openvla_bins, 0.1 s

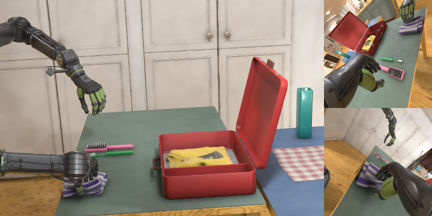R -244 232 1542, 3 76 65, -6 -65 76, 34, tips 15 22 124, 21 71 125, 4 71 125, -13 72 121, -28 74 110. L -268 11 1919, 12 95 27, -77 -8 63, 30, tips 15 -24 124, 21 -69 125, 4 -70 125, -12 -70 122, -28 -72 109. Base. Camera 672, -5 -96 -28

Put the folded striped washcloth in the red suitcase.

128 128 127 126 128 128 92 128 128 128 128 128 128 128 128 128 128 128 128 128 128 128 128 128 128 128 128 128 81 128 128 128 128 128 128 128 128 128 128 128 128 128 128 128 128 128 128
